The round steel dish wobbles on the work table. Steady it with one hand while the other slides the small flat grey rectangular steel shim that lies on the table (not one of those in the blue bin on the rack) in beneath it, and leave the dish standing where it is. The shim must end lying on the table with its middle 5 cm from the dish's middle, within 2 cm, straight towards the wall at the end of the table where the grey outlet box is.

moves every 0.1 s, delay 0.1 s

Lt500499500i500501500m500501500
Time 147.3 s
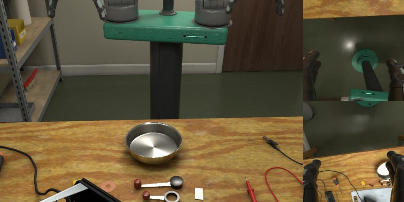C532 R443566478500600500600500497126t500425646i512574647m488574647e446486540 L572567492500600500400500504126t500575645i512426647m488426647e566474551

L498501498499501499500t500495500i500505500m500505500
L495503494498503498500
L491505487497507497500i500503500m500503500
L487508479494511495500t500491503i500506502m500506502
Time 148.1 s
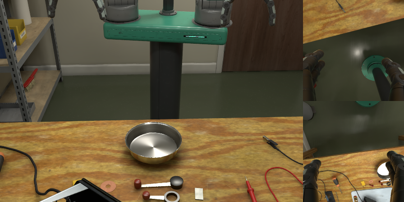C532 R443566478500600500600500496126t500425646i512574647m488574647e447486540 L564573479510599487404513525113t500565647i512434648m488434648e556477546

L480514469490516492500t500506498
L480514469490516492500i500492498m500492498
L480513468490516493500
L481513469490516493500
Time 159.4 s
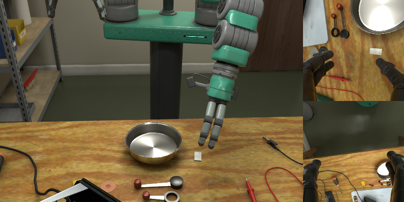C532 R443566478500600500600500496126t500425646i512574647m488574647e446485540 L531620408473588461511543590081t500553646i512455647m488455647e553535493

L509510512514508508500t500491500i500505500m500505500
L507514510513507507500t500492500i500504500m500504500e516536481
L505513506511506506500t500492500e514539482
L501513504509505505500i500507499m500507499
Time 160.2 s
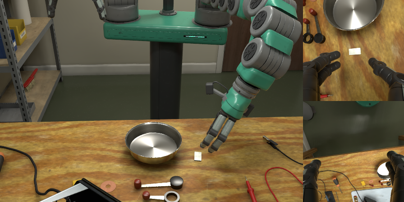C532 R443566478500600500600500496126t500425646i512574647m488574647e446485540 L534628415455589493523519596056t500539646i512466647m488466647e564560482

hold
hold
L497504500t500497500i500503500m500503500
L494509500500501500500t500491500i500509500m500509500
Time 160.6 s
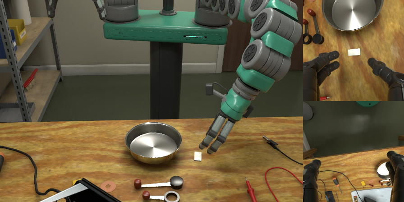C532 R443566478500600500600500496126t500425646i512574647m488574647e446486540 L534629415455589494523518596056t500537646i512464647m488464647e564561482

L490514500500502500500t500488500i500512500m500512500
L488517500500502500500t500491500i500509500m500509500
L489517500500502500500t500495499i500504499m500504499
L492514499t500498500i500502500m500502500
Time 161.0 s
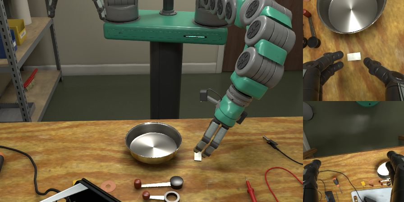C532 R443566478500600500600500496126t500425646i512574647m488574647e446485540 L530634415455589495525518595036t500527646i512474647m488474647e562565481

L495510499t500497499i500503499m500503499
L496506500t500492498i500506499m500506499
L498505500t500496500i500504500m500504500
Li500504500m500504500
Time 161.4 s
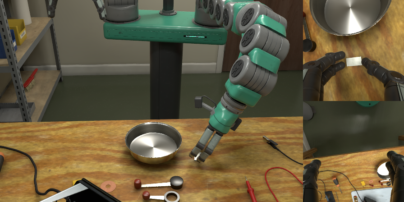C532 R443566478500600500600500496126t500425646i512574647m488574647e446485540 L528638415455589496526518595029t500523644i512477646m488477646e561569480

Lt500499502i500504501m500504501
Lt500498501i500504500m500504500
Li500505500m500505500
Lt500497501i500505500m500505500
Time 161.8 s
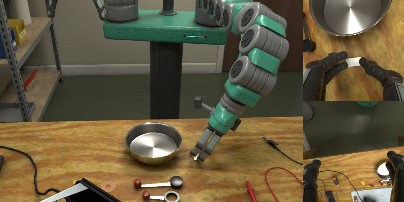C532 R443566478500600500600500496126t500425646i512574647m488574647e446486540 L528638415455589496526518595020t500520645i512482647m488482647e561569480

Lt500497501i500505500m500505500
Lt500497501i500505500m500502500
Lt500501500i500505500m500500499
Li500505500m500500499
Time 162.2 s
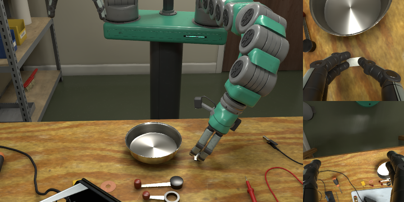C532 R443566478500600500600500496126t500425646i512574647m488574647e446485540 L528638414455589496526518595014t500517646i512487647m488485647e561569480

Li500505500
Li500505500
Li500501500m500501500
L499503500t500495499i500503498m500504499
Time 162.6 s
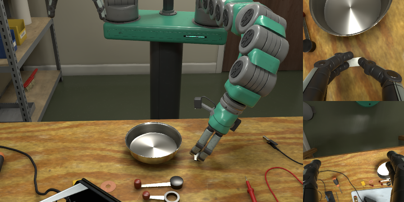C532 R443566478500600500600500496126t500425646i512574647m488574647e446485540 L528638414455589496526518595012t500518645i512493647m488484646e561569480

Lt500490497i500506496m500508497
Lt500488496i500508496m500510497
Li500506497m500510496
Li500503499
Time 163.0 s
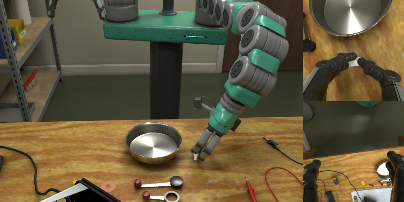C532 R443566478500600500600500496126t500425646i512574647m488574647e446485540 L528638414455589495526518595008t500516645i512499643m488483647e561569480

hold
hold
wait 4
R499501499t500505500i500495500m500495500 L500503502500497500500
R498503498500501499500t500511500i500489500m500489500 L499503507500494500500e490477510
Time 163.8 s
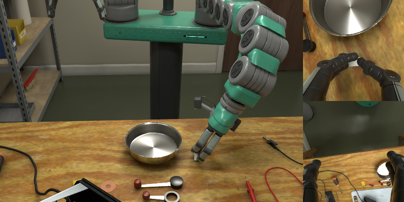C532 R443566478500600500600500496126t500425646i512574647m488574647e446486540 L528638414455589495526518595006t500516644i512501643m488483647e561569480

R496505498499502497500t500512500i500489500m500489500 L498503515500490501500e487469518
R495507497499502497500t500510499i500489499m500489499 L497503521500487501500t500493497i500499500m500513496e487468525
R493509496499502496500t500507500i500489500m500489500 L496502525500485502500t500493497e491470530
R492512494498503495500t500506500i500489500m500489500 L495502527501483502500m500515496e495473532
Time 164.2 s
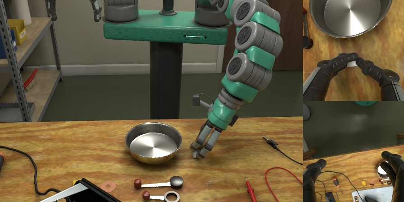C532 R442568477503600499600497494107t500437646i512561647m488561647e444487539 L527638419454588488513520597005t500513644i512501643m488479647e556557487

R490514493498503494500t500505500i500488500m500488500 L493502527501482502500e498478533
R489516492498504493500t500506500i500489500m500489500 L492503527501482501500i500501500e503480531
R488517491497504492500t500507500i500496500m500496500 L490504527500483501500
R489518490497505492500t500508500i500495500m500495500 L488504527500483502500
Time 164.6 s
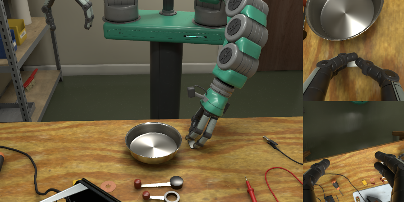C532 R438574474512599497599488490087t500444646i512548647m488548647e437492537 L525638429456586475486521597005t500512643i512500643m488479647e557546501

R489519490497505492500t500509500 L484504526500482503500e513489523
R489519490497505492500t500501500 L483504524501482503500e508492518
R490518490497504493500 L480503520500483503500e501490510
R492516491498504494500t500502500 L480501517499485503500
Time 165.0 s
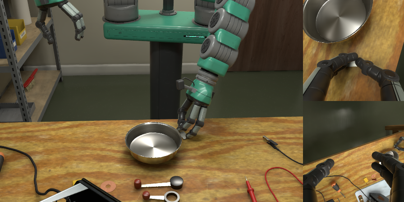C532 R433582470523597493596476484074t500453646i512544647m488544647e428499535 L519638439462584462461522589005t500512643i512501643m488479647e562539511

R493515491498504494500t500504500 L481501516499487503500
R493514492498503494500t500505500 L481502513500488503500
R493513492498503495500t500508499i500492499m500492499 L479502510499488503500
R494512492498503495500t500500499i500499500m500499500 L477502510499488503500
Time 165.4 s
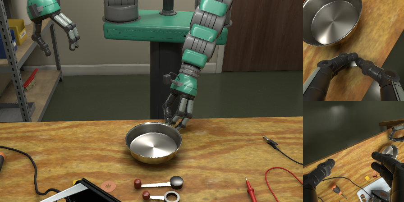C532 R430588466532594489592466479072t500454646i512543647m488543647e422506533 L510638446468582453443523579005t500513644i512501643m488480648e553531512

R495514490498504494500t500500499i500501500m500501500 L473503507499488503500
R494517489498504493500t500498500 L465503505499487502500e435499513
R495518489497504493500 L461503502499487501500e428502517
R495518488497505493500 L458502496500489501500e432508517
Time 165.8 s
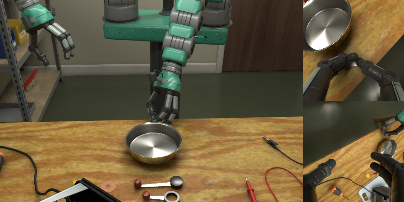C532 R428594461540591485587458476069t500456645i512542647m488542647e418514530 L499638449474579445429523567005t500513644i512501643m488480648e531528516

R495518487497505492500 L456502490501491500500
R496520486498505492500 L456502486502493499500
R496521486498505492500 L457502481503495499500
R499519486497504492500 L460503476503496500500e481523490
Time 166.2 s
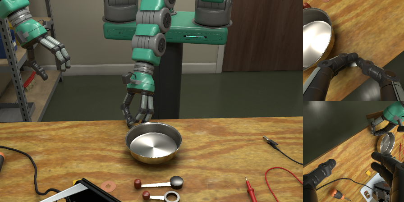C532 R426602456549585480580447471070t500456645i512543647m488543647e415525526 L481638445483580443421523557005t500513644i512501643m488480648e505533522

R500518487497504493500 L464503473503497500500e492522479
R501516489498505493500 L472502472
R502513491498504494500 L479503476501499501500
R503511493498503495500 L485503482501500501500
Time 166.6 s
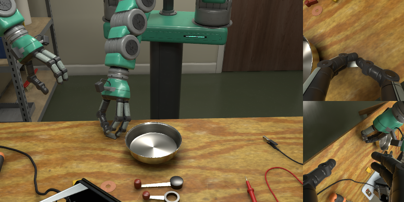C532 R426609450556579474572438468070t500456645i512543647m488543647e412535523 L466638435487583446419522554005t500513644i512501643m488480647e499541516

R504508494499502496500 L491503489t500494497i500499500m500513495
R503505496 L497503495500500501500t500499499i500492502m500508497
R502503498499501499500 Lt500506501i500482504m500501499
Lt500510502i500479504m500498500
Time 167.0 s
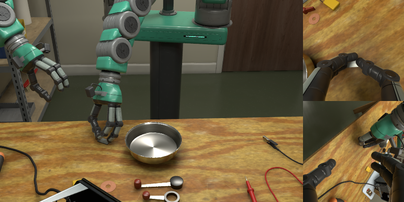C532 R428613447560575471567434467070t500456645i512543647m488543647e412540522 L462638430487584447418521553006t500513644i512499643m488480647e500546512

Lt500511502m500497500
Lt500512503
Lt500513503i500496500m500497500
R500500499 L500500500t500512504i500499500m500499500
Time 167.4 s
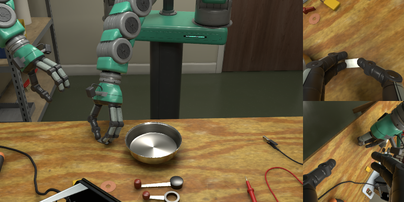C532 R428613447560574470567433467070t500456645i512543647m488543647e411540522 L462639429487584447418521553019t500516643i512480647m488479647e500546512

R502501498 L500494502t500513504m500501500
R505502497 L503485504501500500500t500512504
R509504495 L510472505502498501500t500506502
R513506493 L519465505505495503500t500496499
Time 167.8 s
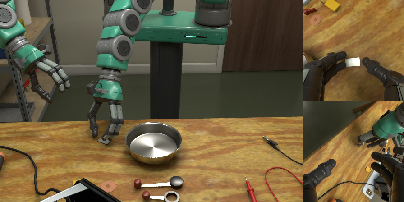C532 R429614447560574470567433467070t500456645i512543647m488543647e412540522 L463635430486584447418521554032t500528647i512479647m488478647e500543513

R517508492 L527466505509491505500t500493499
R521509490 L534467502512489507500t500494498
R525511488 L540474499513488507500
R527513487 L543481497513488507500
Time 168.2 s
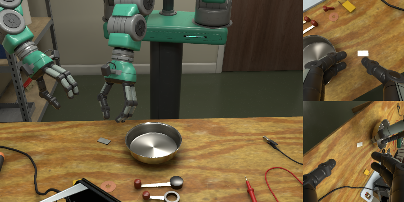C532 R436617443560574470567433467070t500456645i512543647m488543647e416542519 L474621432485588454411509545028t500524646i512479647m488479647e507528513

R529514485 L546486495513488508500t500499500
R530514485 L549491492513487508500
R529513487 L549496490513488507500
R525511488 L548501488513488507500
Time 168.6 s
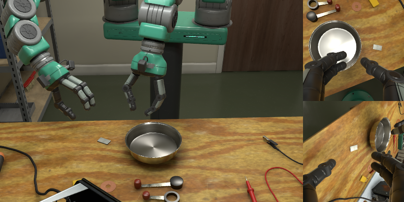C532 R448622437560574470567433467070t500456645i512543647m488543647e424546513 L493616431482593468405491529026t500522645i512479647m488479647e524521507

R521509489 L547507486513488508500
R517507491 L542513485512488507500
R514506493 L533518485511490506500
R511505494 L522518486508492505500
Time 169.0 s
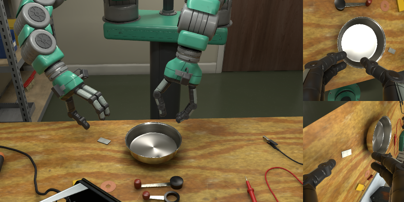C532 R458627432560574470567433467070t500456645i512543647m488543647e431549509 L512618426476595482403477509026t500522645i512479647m488479647e542527496

R508503496 L513516489506494504500
R504502498 L505509492
R502501499 L501506497501499501500
hold
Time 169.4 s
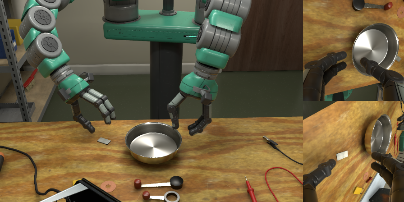C532 R461628431560574470567433467070t500456645i512543647m488543647e433551508 L519624422472595488404471498026t500522645i512479647m488479647e548537489

hold
hold
R501503499 L499505499i500501500
R503506497500499500500 L498511498t500496499i500504499m500503499
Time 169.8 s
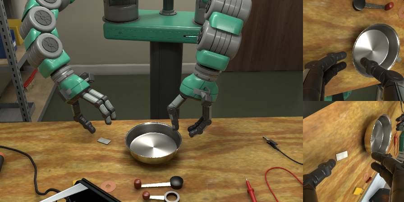C532 R462628431560574470567433467070t500456645i512543647m488543647e433551508 L519624421471595488404471497026t500522645i512479647m488479647e548538489

R504508496500498500500 L497516498t500498500i500503500m500502500
R504508496500498500500 L496518498t500497499i500502499
R503506496 L496515498t500494498i500505499m500505499
R502504498500499500500 L497510498t500499500i500501500m500501500
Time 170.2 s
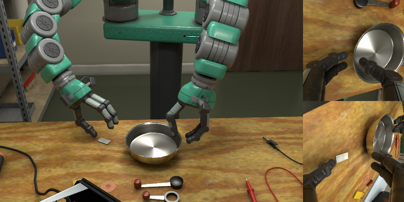C532 R463631429560574472567433468070t500456645i512543647m488543647e435555506 L517631421471595489404471497021t500520645i512481647m488481646e547542488

L499505499t500497499i500503499m500503499
R501502500 Lt500503502i500498501m500499501
Lt500500501i500501501m500501501
Rt500498501 Lt500498501i500503501m500503501
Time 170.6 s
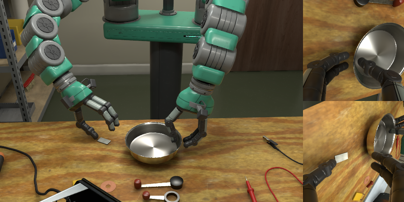C532 R464632429560575472568433469068t500457645i512543647m488543647e435556505 L517633420471595488404471497017t500518645i512483646m488483646e546544487

Lt500496500i500505500m500505500
Rt500497501 Lt500495500i500506500m500506500
Lt500495500i500506500m500506500
Lt500496500i500505500m500505500
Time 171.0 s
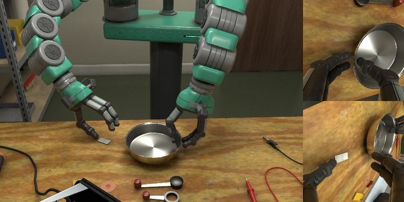C532 R464632429560575472568434469068t500457646i512543647m488543647e435556505 L517633420471595488404471497009t500514645i512488647m488487647e546544487

Rt500496500 Lt500495500i500506500m500506500
Lt500495500i500506500m500506500
Lt500499499i500501499m500501499
Rt500496500 Lt500497498i500502498m500502498
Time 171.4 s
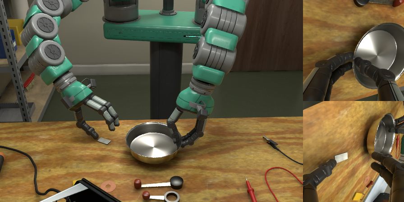C532 R464632429560575472568434469069t500457646i512543647m488543647e435556505 L517633420471595488404471497000t500510646i512494647m488494647e546544487

Lt500494496i500504497m500504497
Rt500495500 Lt500492496i500506497m500505497
Lt500492496m500505498
hold
L500500500i500506498
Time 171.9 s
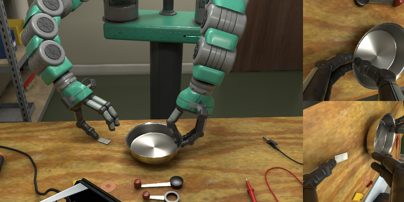C532 R464632429560575472568434469069t500457646i512543647m488543647e435556505 L517633420471595488404471497000t500509644i512494646m488495645e546544487

Rt500495500 L500501500500500502500t500492497
L501502500500500504500
L502503500500500504500
L501503500500500503500m500505498
L501502501500500502500
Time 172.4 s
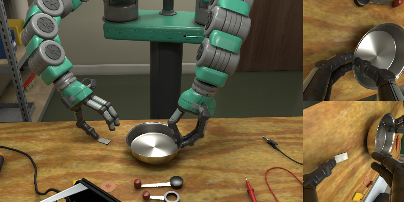C532 R464632429560575472568434469069t500457645i512543647m488543647e435556505 L517634420468594488406467497000t500508644i512495646m488495645e549545487

Rt500494500 L500501501
hold
hold
hold
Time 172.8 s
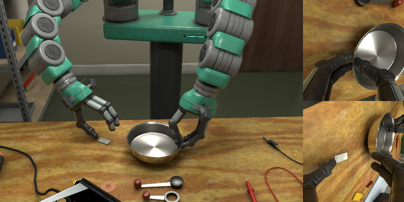C532 R464632429560575472568433469069t500456645i512543647m488543647e435556505 L517634420466593488406465497000t500508644i512494646m488495645e549545487

hold
hold
Rt500494500
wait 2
R503502499
R508502497 L499501500
R515503493t500494500
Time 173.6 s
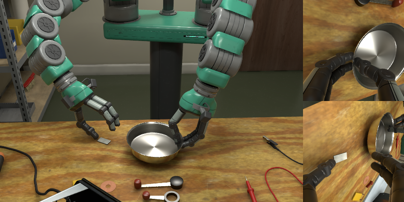C532 R464632428560575472568434469071t500455645i512543647m488543647e435556505 L517634420466593488406465497000t500508644i512494646m488495645e549545487

R522503490 Li500507497m500506498
R527504489t500496500
R529504488
R527504488t500497501
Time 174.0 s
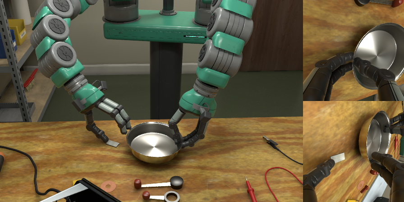C532 R473632424560575473568434469072t500454645i512543647m488543647e441557502 L517634420466593488406465497000t500508644i512494646m488495645e549545487

R526503488t500497501
R523503489t500497501
R519503491
R516503493
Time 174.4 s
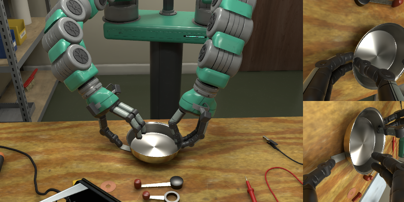C532 R483632420560575473568434468071t500455645i512543647m488543647e447560499 L517634420466593488406465497000t500508644i512495646m488495645e549545487

R514503495t500497501
R509503496
R506503497t500498501
Rt500497500
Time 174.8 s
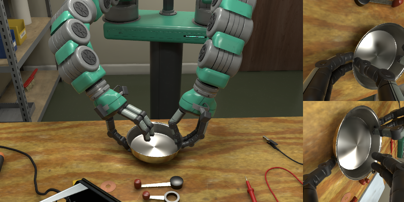C532 R487632418560575473568434469070t500456646i512543647m488543647e451562498 L517634420466593488406465497000t500508644i512495646m488495645e549545487

R501503500t500497500
R496502502499500499500 L500500500500500499500
R491500504e495499504 L499499500500500498500
R483496507 L499499500500500498500
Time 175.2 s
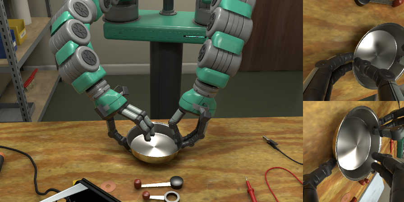C532 R487632418561575472568433469070t500456646i512543647m488543647e451562498 L517634420467594488406466497000t500508644i512495646m488495645e549545487

R480492510 L499499500500500498500
R481492508t500500499
R488493505t500502499
R494496503
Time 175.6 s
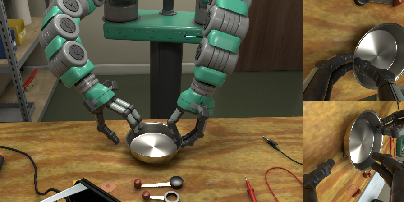C532 R479629422561574472567433469072t500454646i512543647m488543647e446558501 L517634421469594488405468497000t500508644i512495646m488495645e548545487

Rt500502500
hold
hold
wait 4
R497498501t500494500i500506500m500506500 L500499500t500496499i500504499m500503499
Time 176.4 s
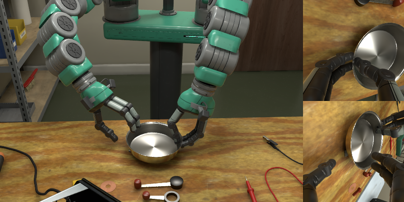C532 R478628422561574472568433469070t500456645i512543647m488543647e445557501 L517634420469594488405468497000t500508645i512495646m488495645e548545487

R494496502t500489500i500511500m500511500 Lt500499500i500501500m500501500
R490492504t500484500i500516500m500516500 Lt500501500i500499500m500499500
R486488506t500484500i500518500m500518500 Lt500501500i500498500m500498500
R481482509t500480500i500517500m500517500 L502495500t500502499i500497499m500497499
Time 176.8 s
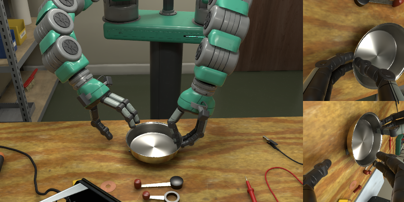C532 R475626423561574472568433469094t500444646i512555647m488555647e443555502 L517634420469594488405468497000t500510645i512494646m488494646e548544487

R478478510t500484500i500513500m500513500 L504489502t500503500i500497500m500497500
R478473511t500490500i500511499m500511499 L508478505t500510499i500490500m500490500
R479472511t500495500i500506500m500506500 L512469508t500504500i500496501m500495501
R480473510t500498500 L515462513t500507500i500491500m500491501
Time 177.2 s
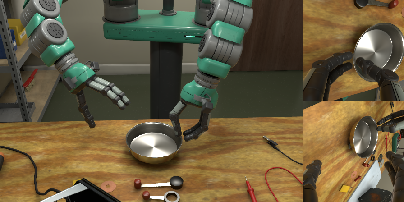C532 R466616428561574471567433469126t500426646i512572647m488572647e437547506 L519627422469594488405468497010t500516645i512488646m488489646e549540488

R481473509t500499500 L518461518t500510501i500489501m500489501
R483476507 L519459522t500515500i500484500m500484500
R487481506 L520464525t500518500i500481500m500481500
R492488504 L518468525t500519500i500481500m500480500
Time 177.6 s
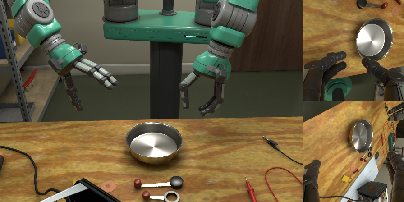C532 R459605431561574472568433469126t500424646i512574647m488574647e431539510 L527611430469594487405468497034t500527645i512476647m488476646e555524496

R495492502 L515475525t500519500i500480500m500480500
L511481519t500519500i500480500m500480500
R499499500 L508490513t500519500i500480500m500481500
L504496506t500517500i500481500m500481500
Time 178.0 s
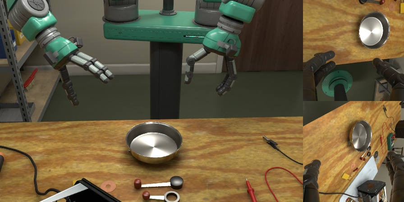C532 R457602432561574472568433469126t500424646i512574647m488574647e430537511 L533601439469594487405468497080t500550645i512453647m488453647e560511506

Lt500519500i500482500m500482500
Lt500515500i500482499m500485500
Lt500509501m500488500
Lt500505500
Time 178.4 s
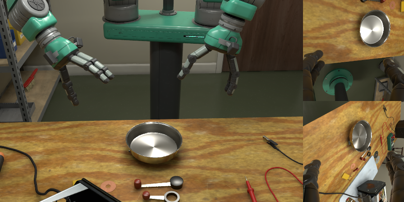C532 R457602432561574472568433469126t500424646i512574647m488574647e430537511 L533600440469594488405468497123t500571646i512430647m488431647e561509507

Lt500503500
hold
hold
hold
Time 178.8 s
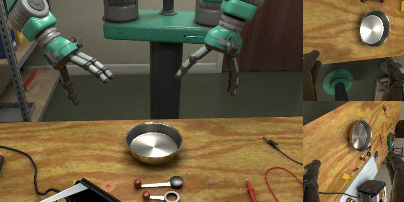C532 R457602432561574472568433469126t500424646i512574647m488574647e430537511 L533600440469594488405468497126t500575646i512426646m488426647e561509506

hold
hold
hold
hold
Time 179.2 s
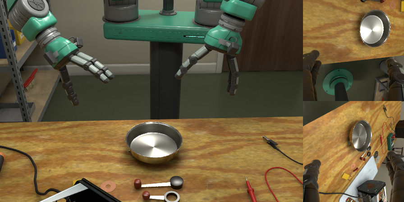C532 R457602432561574472568433469126t500424646i512574647m488574647e430537511 L533600440469594488405468497126t500575646i512426646m488426647e561509506

hold
hold
